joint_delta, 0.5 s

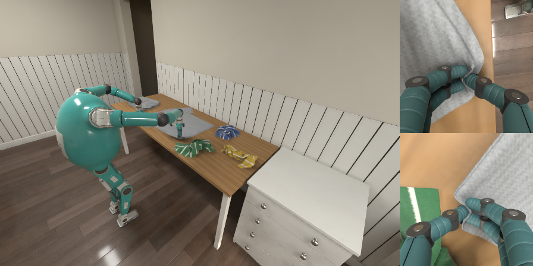R joints 79 49 -78 67 89 -76 -11, 563 -258 843, 0 0 -100, 71 70 0, 0, tips 0 -6 142, 12 7 144, -12 6 144. L joints 74 61 -82 97 -97 69 -139, 460 243 815, 1 -1 -100, -98 21 -1, 0, tips 0 6 141, 12 -7 144, -12 -9 144. Torso joints 485. Base. Camera -240 -1249 1666, 63 58 -52, 70 -71 5

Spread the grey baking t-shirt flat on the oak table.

R500499500499500500499500t500523485i500481490m500483491 L499497499497499499499500t500497500i500503500m500504500 B500500500
